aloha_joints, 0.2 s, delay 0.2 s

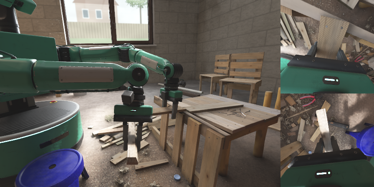R joints 82 -1 -88 48 -112 95 -75, 742 -17 295, 8 -28 -96, -84 -54 9, 27. L joints 93 30 -112 56 -71 76 -100, 750 298 282, -6 -7 -100, 85 -53 -2, 60. Torso joints 24. Camera 955 -322 540, -49 84 -23, 87 49 -4
[1.616, 0.526, -1.961, 0.975, -1.241, 1.319, -1.748, 0.55, 1.427, -0.017, -1.538, 0.831, -1.952, 1.660, -1.304, 0.24, 0.024]

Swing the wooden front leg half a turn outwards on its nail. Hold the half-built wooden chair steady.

[1.617, 0.528, -1.962, 0.972, -1.236, 1.317, -1.701, 0.45, 1.396, 0.099, -1.486, 1.073, -1.938, 1.820, -0.878, 0.00, 0.023]
